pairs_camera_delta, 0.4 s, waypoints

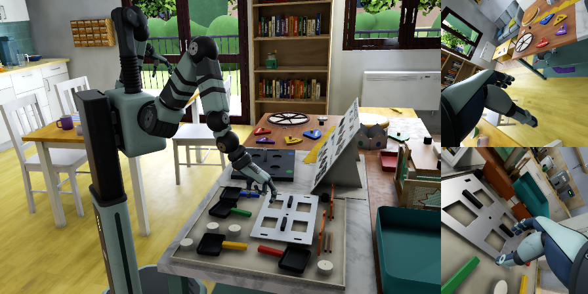R 124 155 1150, 5 93 37, 91 11 -39, 62, tips 13 2 105, 20 76 106, 5 76 105, -9 34 56. L -299 -375 1904, 5 93 36, -86 23 -46, 81, tips 13 10 103, 18 -89 104, 3 -89 105, -11 -90 102. Base. Camera 1518, -5 -93 -36

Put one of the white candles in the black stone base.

R: position x=-81 y=+67 z=-28 rotation rx=+0.5 ry=+8.6 rz=+3.4 grip=-1 thumb thumb_x=+0 thumb_y=+0 thumb_z=+0 index index_x=+0 index_y=+1 index_z=+0 middle middle_x=+0 middle_y=+0 middle_z=+0 ring ring_x=+0 ring_y=+0 ring_z=+1 | L: position x=+1 y=+0 z=+0 rotation rx=+0.0 ry=+0.0 rz=-0.1 | base forward=+0 left=+0 turn_left=+0.0
